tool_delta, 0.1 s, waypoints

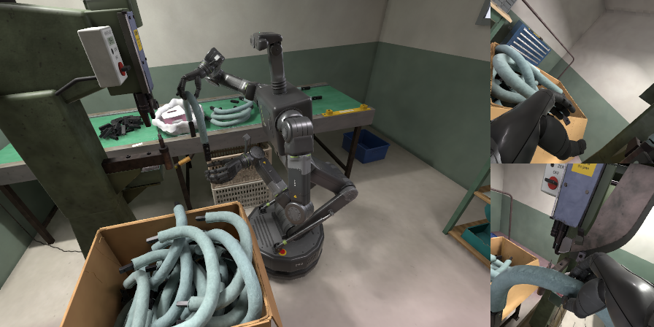R -270 335 1014, -18 88 -44, -85 -37 -37, 24, tips 15 26 124, 21 66 125, 3 64 125, -13 66 121, -28 90 109. L -188 562 782, -100 6 -2, -2 15 99, 52, tips 15 -13 124, 21 -80 125, 4 -80 125, -12 -81 121, -27 -82 109. Base. Camera 1494, -4 57 82, 100 7 0

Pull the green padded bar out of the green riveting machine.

R479473485512498474485t501507498i500494498m500499499r500500500l500500500 L489530519481502498499t500500500i500501500m500500500r500500500l500501500 B500500500
